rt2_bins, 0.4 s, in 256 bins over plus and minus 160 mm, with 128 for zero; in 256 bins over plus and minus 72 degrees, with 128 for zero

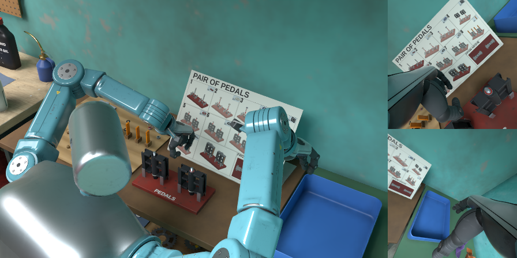R 422 -340 361, 0 0 -100, 97 -26 0, 96, tips 15 -12 123, 21 106 124, 4 106 125. L 526 79 130, -3 -2 -100, -100 -6 3, 14, tips 17 -26 107, 17 -67 108, 6 -43 71. Base. Camera -293 -671 1067, 61 52 -60, 66 -75 1

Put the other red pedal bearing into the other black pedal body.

0 128 128 128 128 128 128 0 128 128 128 128 128 128 128 128 128 156 195 118 129 127 131 217 128 128 128 128 128 128 128 128 129 128 128 128
